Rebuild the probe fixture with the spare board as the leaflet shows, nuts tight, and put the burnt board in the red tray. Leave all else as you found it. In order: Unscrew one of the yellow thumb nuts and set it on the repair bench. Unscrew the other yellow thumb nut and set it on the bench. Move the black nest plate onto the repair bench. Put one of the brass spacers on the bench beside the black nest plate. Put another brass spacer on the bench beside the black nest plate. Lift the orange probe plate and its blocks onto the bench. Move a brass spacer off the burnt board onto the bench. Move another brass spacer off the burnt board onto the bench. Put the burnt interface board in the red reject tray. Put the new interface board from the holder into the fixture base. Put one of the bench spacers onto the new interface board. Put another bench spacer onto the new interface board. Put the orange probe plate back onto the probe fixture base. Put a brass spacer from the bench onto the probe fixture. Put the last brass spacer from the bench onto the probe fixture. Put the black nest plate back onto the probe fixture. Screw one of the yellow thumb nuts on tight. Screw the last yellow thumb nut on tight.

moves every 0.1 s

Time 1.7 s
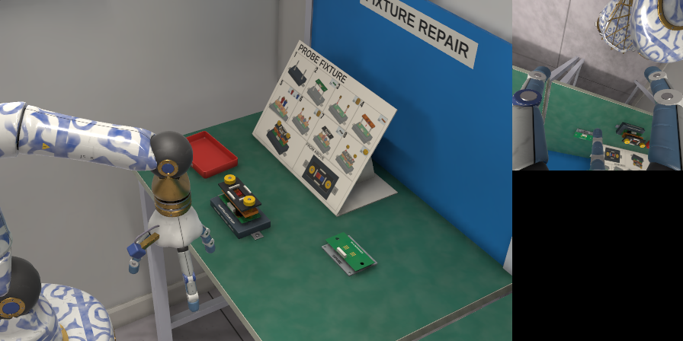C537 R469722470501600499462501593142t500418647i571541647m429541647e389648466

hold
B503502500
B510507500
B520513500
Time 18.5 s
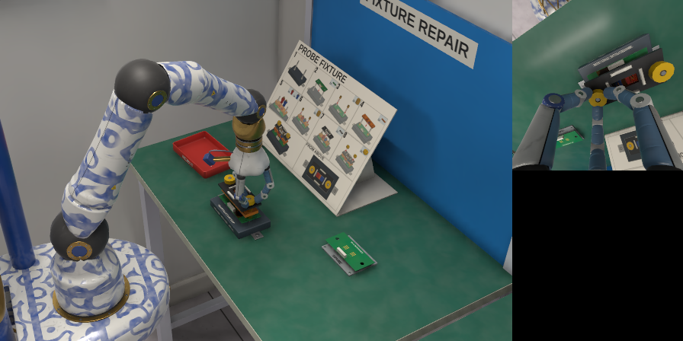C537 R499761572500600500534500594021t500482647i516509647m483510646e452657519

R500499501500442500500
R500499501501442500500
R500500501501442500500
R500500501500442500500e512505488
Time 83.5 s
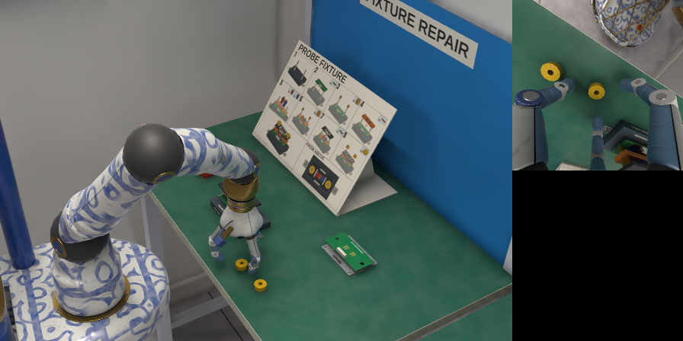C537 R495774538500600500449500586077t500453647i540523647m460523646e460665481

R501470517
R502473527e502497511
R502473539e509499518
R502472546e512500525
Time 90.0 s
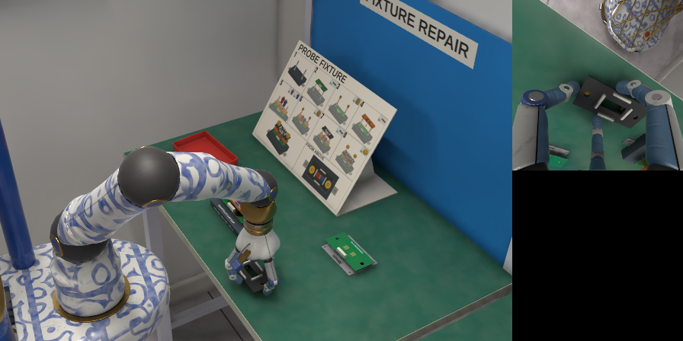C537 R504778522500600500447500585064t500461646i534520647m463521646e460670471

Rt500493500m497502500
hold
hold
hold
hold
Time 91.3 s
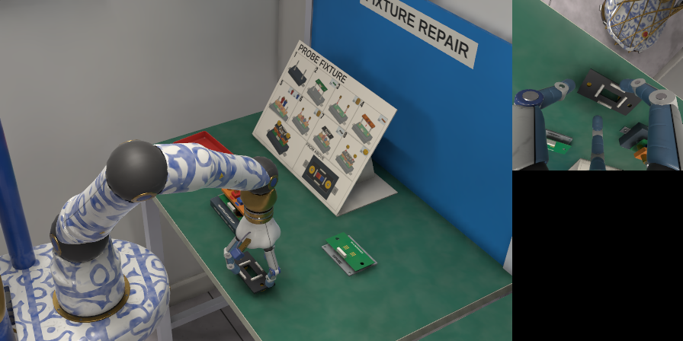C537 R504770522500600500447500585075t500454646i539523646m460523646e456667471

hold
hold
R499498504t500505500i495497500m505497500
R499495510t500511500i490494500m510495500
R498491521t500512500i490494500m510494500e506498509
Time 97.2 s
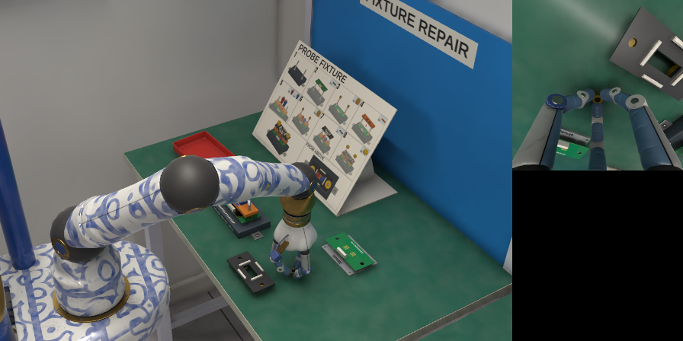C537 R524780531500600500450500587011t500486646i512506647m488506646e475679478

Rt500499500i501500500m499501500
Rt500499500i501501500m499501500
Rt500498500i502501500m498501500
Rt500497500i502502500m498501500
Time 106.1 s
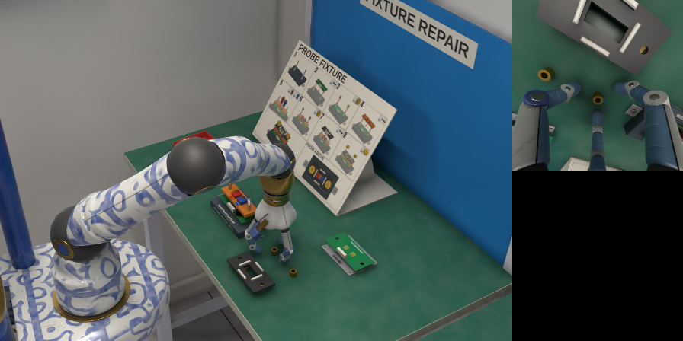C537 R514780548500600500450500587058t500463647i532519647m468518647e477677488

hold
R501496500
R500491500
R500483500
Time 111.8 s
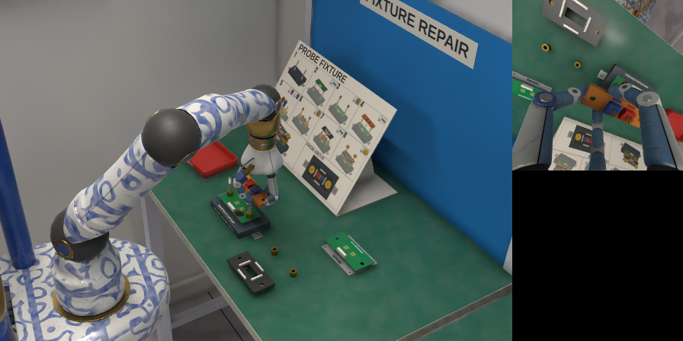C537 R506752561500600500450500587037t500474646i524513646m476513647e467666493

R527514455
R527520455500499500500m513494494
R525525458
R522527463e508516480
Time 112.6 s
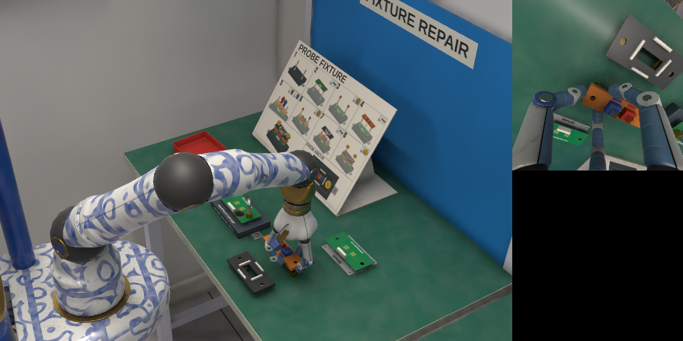C537 R524774531499600500449500586037t500474646i524513646m477513646e473677478

R501519499
R500511499
hold
hold
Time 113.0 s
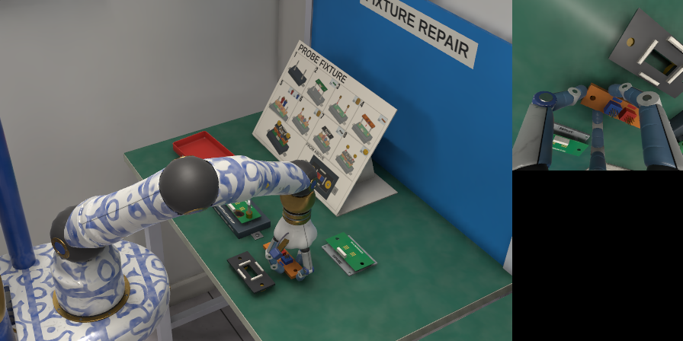C537 R524778531500600500450500586037t500474646i524513646m477513646e475679478

hold
R500500500t500504499i493497498m506497498
Rt500499500i499500500m501500500
Ri501500500m499500500
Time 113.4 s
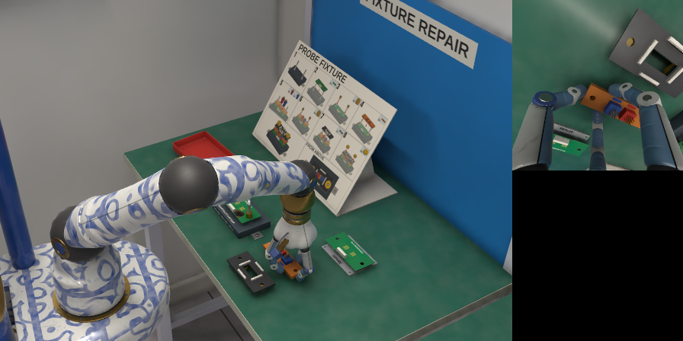C537 R524778531500600500450500586039t500473646i525514647m476514646e475679478

Rt500498500i501501500m499501500
Rt500498500i502501500m499501500
Rt500497500i502502500m498501500
Rt500494500i506504500m494503500
Rt500494500i505503500
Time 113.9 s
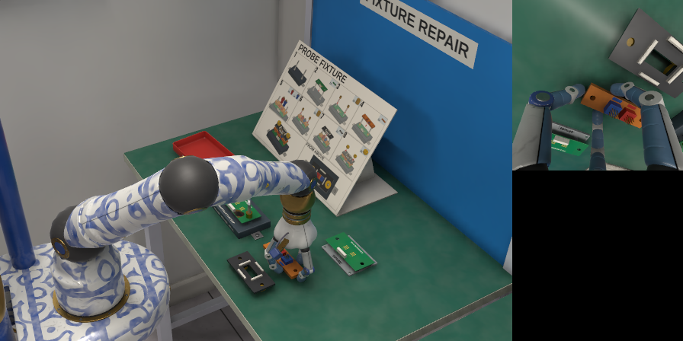C537 R524778531500600500450500586046t500469646i528516647m473515646e475679478

hold
hold
Rt500499500
R500499500
R500497500
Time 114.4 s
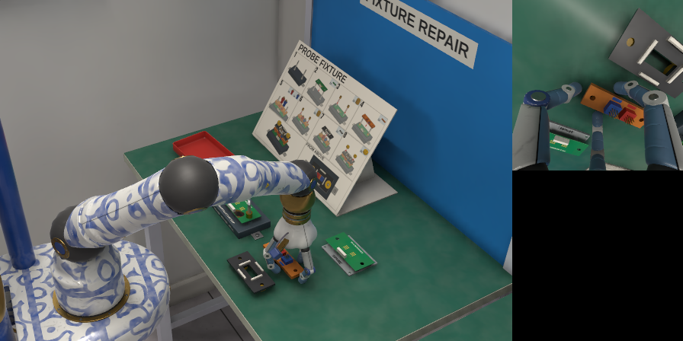C537 R524778531500600500450500586055t500464646i531518647m469518646e475679478

R500494500
R500490500
R500485500
R500484500
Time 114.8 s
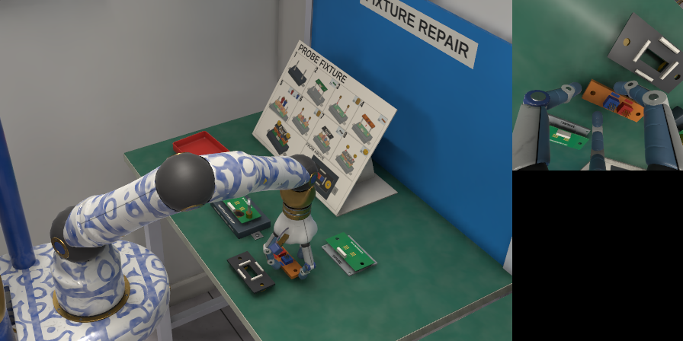C537 R524774531500600500450500586056t500464646i531518647m469518646e473677478

R500488500
R500493501
hold
R500499500
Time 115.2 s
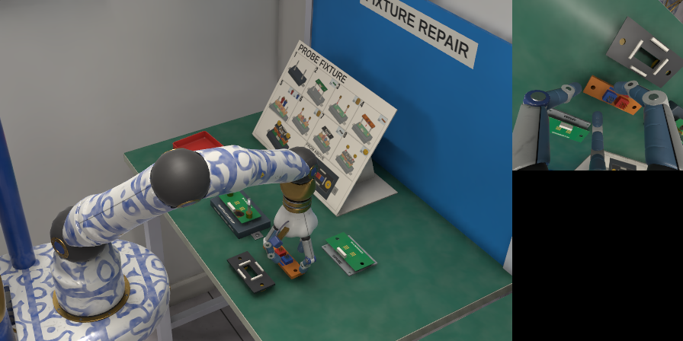C537 R524771531500600500450500586056t500464646i531518647m469518646e472676478

hold
hold
R499494501t500505500i494497500m505498500
R497488504t500511500i490494500m510495500
R493487512t500511500i489494500m510494500
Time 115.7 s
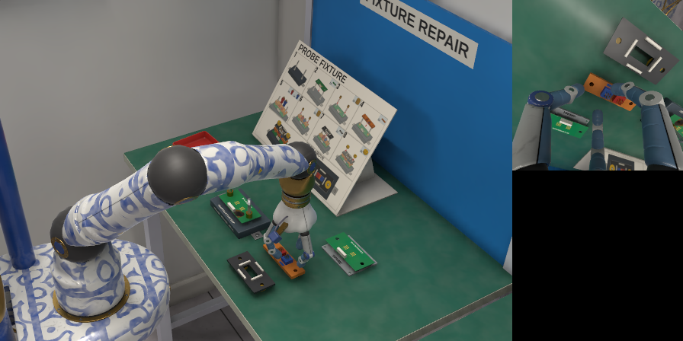C537 R523767533500600500450500586042t500471646i525514647m474515647e471675478

R488487521t500501500i497498499m502498500e498494509
R481486532t500508497i488493495m511493496e498492514
R475485540t500504500i497499500m503498500e498490520
R472485545t500507498i491495497m509495497e498489524
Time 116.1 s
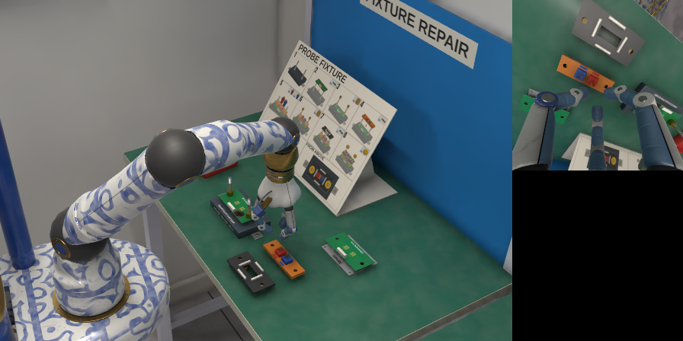C537 R514761548500600500450500586025t500478645i517510645m482510645e469671485

R472484546t500498502i502502502m498502502e499490526
R473484545t500501500i498499500m502499500e500493526
R475487542t500508498i491495496m509495496
R480494534t500501500i499499500m502499500
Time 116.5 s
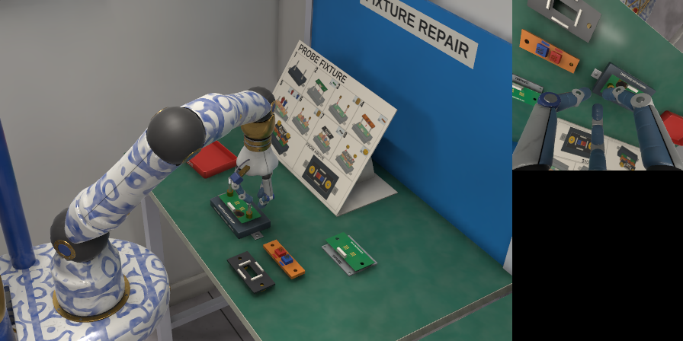C537 R504756565500600500450500586020t500480645i515509645m484509645e469667496

R485502525i504502502m496502502
R491514514t500495502m493504503
R496523505
R500527501500501500500
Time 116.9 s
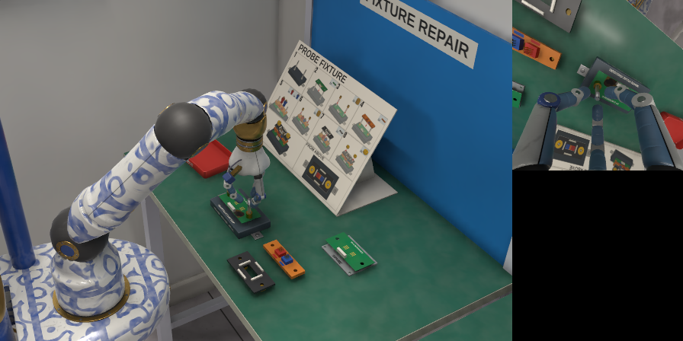C537 R499762572500600500450500586026t500479646i518510647m481511646e471668502

R501528500
R499523500
R499516499e508508500
R500508500e506505498
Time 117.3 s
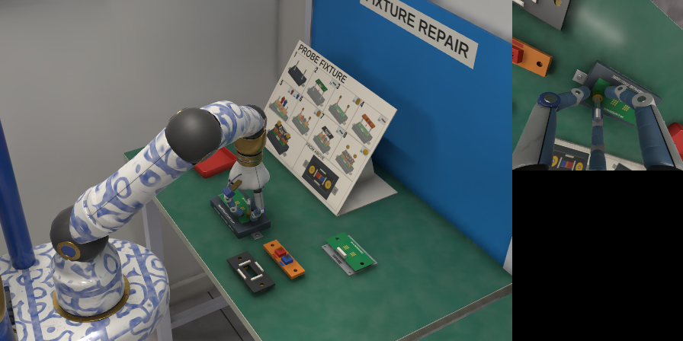C537 R499771572500600500450500587027t500478646i518511647m481511646e475672503

R500502500e501501499
Re499500500
hold
Rt500502500i497498500m502499500
Rt500505500i495497500m504498500
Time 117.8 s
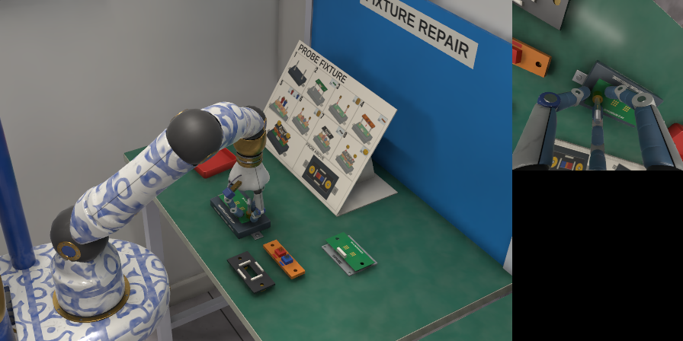C537 R499772572500600500450500587026t500479646i518510647m481511646e476672503

hold
Rt500505500i495497500m504498500
Rt500505500i495497500m504498500
Rt500505500i495497500m504498500
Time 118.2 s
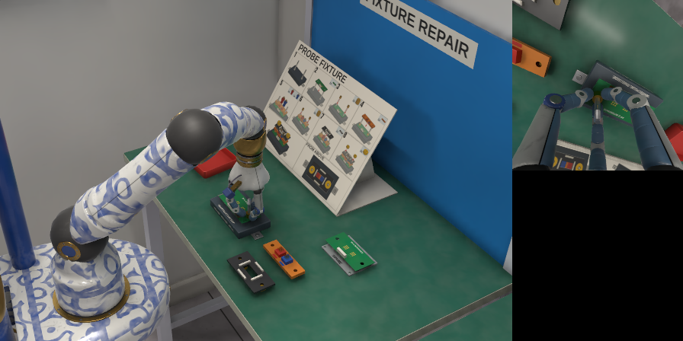C537 R499772572500600500450500587015t500485647i512507647m486508647e476672503

Rt500505500i495497499m504498500
Rt500501500i497499499m501499500
Rt500504498i493496496m505497497
Rt500507496i489494494m509495495
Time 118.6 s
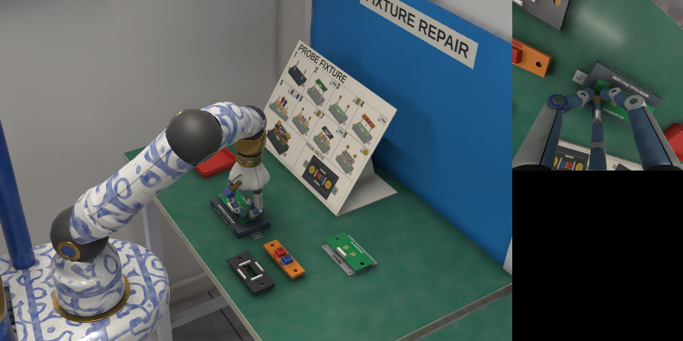C537 R499771572500600500450500587012t500486647i511507648m487508647e475672503

R500499500t500509495i487493492m511494493
R501494500
R501487500i488493493
R500481500t500507496i489494494m509495495
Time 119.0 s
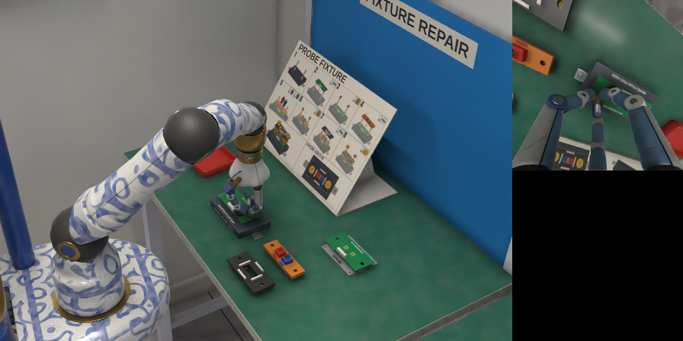C537 R499768572500600500450500587010t500487646i511505647m488507646e474671503

R501477500t500508496i488494493m510494495
R501476500
R501475500
R500475500
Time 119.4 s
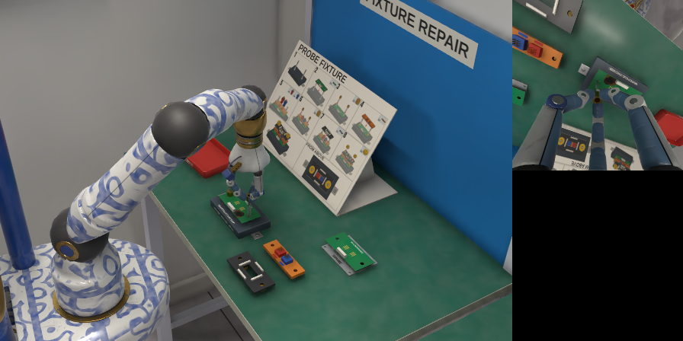C537 R499757572500600500450500587010t500487646i511505647m488507646e470668501

R498476499
R490486494
R482498489t500507497i490496495m508494495
R473510483t500505498i491497496m507495496e485491487
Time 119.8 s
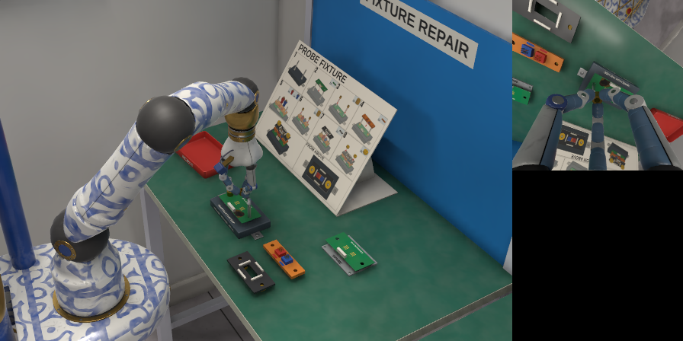C537 R494753568501600500450500587010t500487646i510505647m488507646e464663499

R466519479
R466523479t500506497
R470524482t500507497i490496495m509494496
R480527488t500508496i489495494m510494494
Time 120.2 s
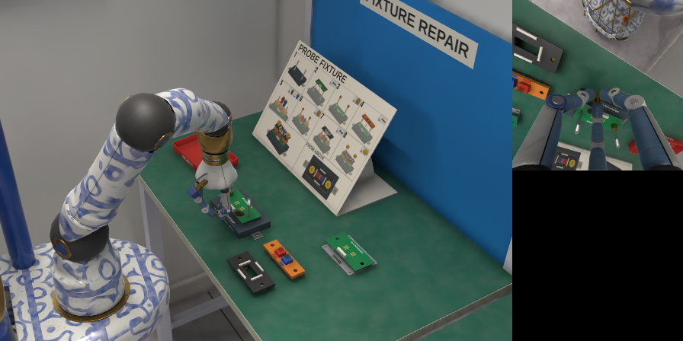C537 R480764560501600500450500587010t500487646i510506647m487507646e457659494

R490530494i488495494m511493494
R497531498t500508496
R499529500
R499523500
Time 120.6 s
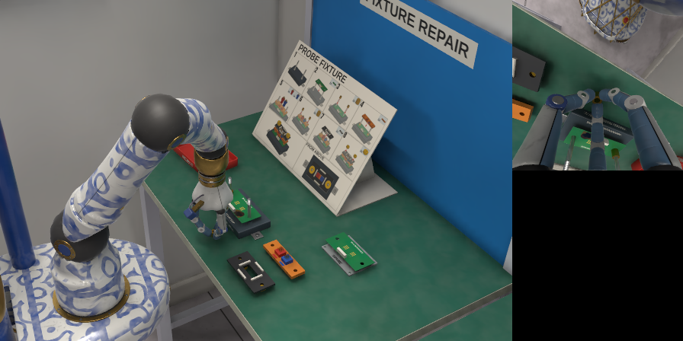C537 R478777559500600500450500587010t500487646i510506647m487507646e462662498

R500516500
R500508499
Rt500507497i490496495m509495495
Rt500505498i492497496m507496496
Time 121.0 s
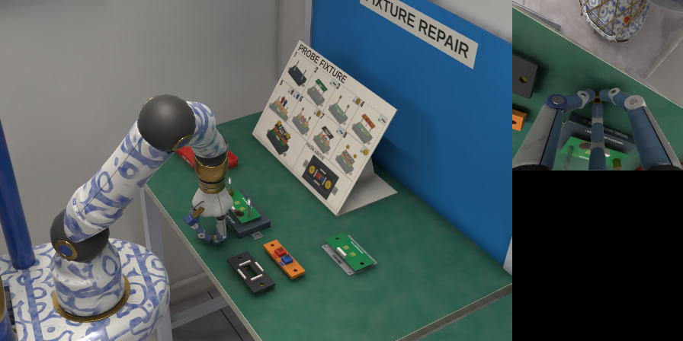C537 R478780559500600500450500587010t500487646i510506647m487507646e465663500

hold
Rt500504498i494498497m506496497
Rt500502499i498499499m502499499
Rt500499500i501500500m499500500
Rt500499500i501501500m499501500
Rt500498500i501501500m499501500
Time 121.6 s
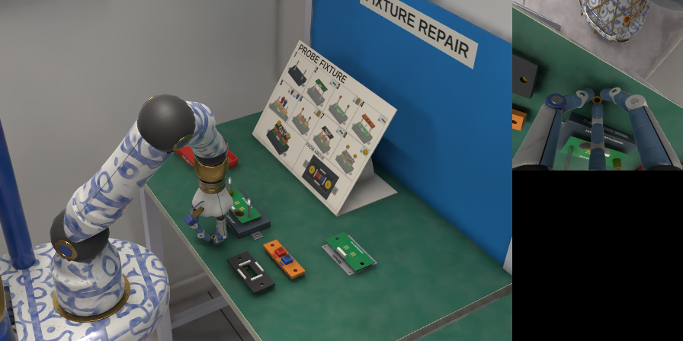C537 R478780559500600500450500587014t500485647i512507647m486508646e465663500

Rt500498500i502501500m498501500
Rt500494500i506504500m495503500
Rt500494500i507504500m495503500
Rm497502500
hold
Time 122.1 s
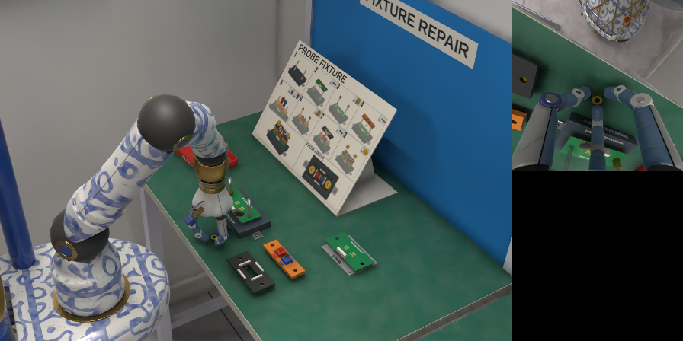C537 R478780559500600500450500587026t500479647i518510647m481511646e465663500

hold
hold
R500498500
R500493500
R500487501
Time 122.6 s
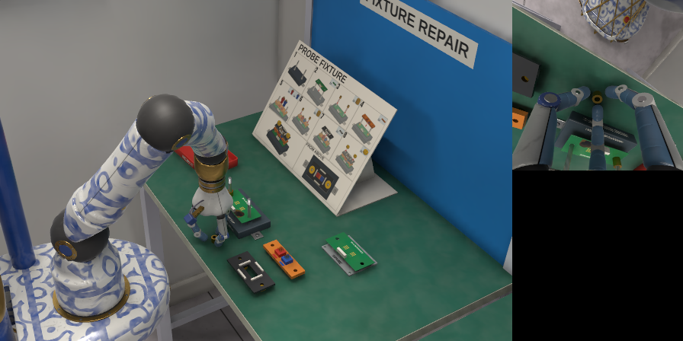C537 R478779559500600500450500587028t500478647i519511647m481511646e464663500

R501478502e491495491
R502471504
R504472513
R506476525
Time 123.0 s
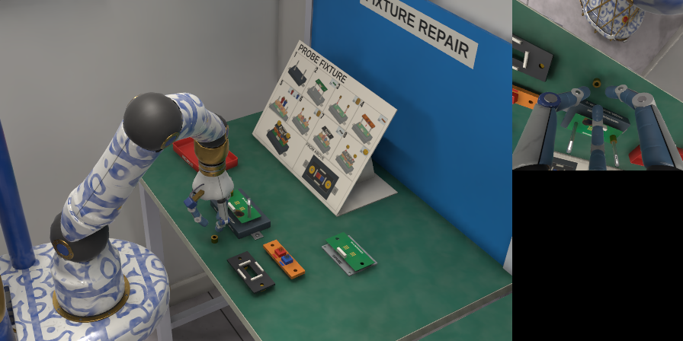C537 R479768562501600500450500587028t500478647i519511647m481511646e459660497

R510477536
R512477543
R513478547
R512482545
